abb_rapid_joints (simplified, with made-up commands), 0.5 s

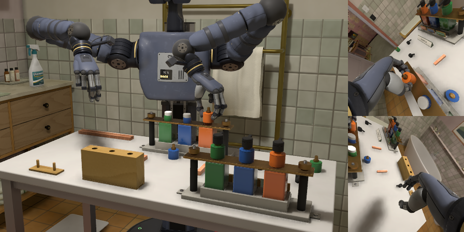R joints 135 64 -124 124 92 -53 29, 471 -211 1043, 0 0 -100, 86 51 0, 39, tips 15 20 124, 24 73 125, 6 74 126, -10 41 66, -22 39 60. L joints 125 25 -120 120 93 -96 149, 447 159 989, 0 0 -100, -43 -90 0, 28, tips 15 -26 124, 24 -69 125, 6 -68 123, -10 -40 63, -21 -40 57. Torso joints 643. Base. Camera 1655 211 1277, -96 -13 -24, -13 99 0
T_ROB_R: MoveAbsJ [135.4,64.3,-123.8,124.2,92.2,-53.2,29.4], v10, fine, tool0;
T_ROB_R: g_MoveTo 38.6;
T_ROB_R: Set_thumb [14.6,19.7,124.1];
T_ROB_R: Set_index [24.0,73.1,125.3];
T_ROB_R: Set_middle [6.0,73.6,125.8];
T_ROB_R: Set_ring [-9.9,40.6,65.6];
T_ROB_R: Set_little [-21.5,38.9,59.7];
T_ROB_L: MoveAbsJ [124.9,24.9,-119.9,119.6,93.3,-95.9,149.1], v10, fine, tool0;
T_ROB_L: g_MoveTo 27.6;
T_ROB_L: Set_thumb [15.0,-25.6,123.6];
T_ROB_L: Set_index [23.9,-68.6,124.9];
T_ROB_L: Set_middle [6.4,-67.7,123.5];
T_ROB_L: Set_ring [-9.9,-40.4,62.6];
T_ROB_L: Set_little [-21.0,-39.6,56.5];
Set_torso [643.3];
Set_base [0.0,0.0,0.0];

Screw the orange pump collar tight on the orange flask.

T_ROB_R: MoveAbsJ [135.3,64.2,-123.8,124.2,92.1,-53.1,29.5], v10, fine, tool0;
T_ROB_R: g_MoveTo 39.0;
T_ROB_R: Set_thumb [14.8,19.8,124.1];
T_ROB_R: Set_index [24.0,73.3,125.4];
T_ROB_R: Set_middle [6.0,74.0,125.7];
T_ROB_R: Set_ring [-9.9,40.3,65.9];
T_ROB_R: Set_little [-21.1,39.1,59.2];
T_ROB_L: MoveAbsJ [127.8,37.5,-121.8,132.0,73.7,-80.6,117.2], v150, fine, tool0;
T_ROB_L: g_MoveTo 12.2;
T_ROB_L: Set_thumb [17.0,-45.5,118.6];
T_ROB_L: Set_index [22.7,-59.2,122.7];
T_ROB_L: Set_middle [6.3,-61.0,121.5];
T_ROB_L: Set_ring [-9.8,-40.9,58.4];
T_ROB_L: Set_little [-20.3,-40.6,53.3];
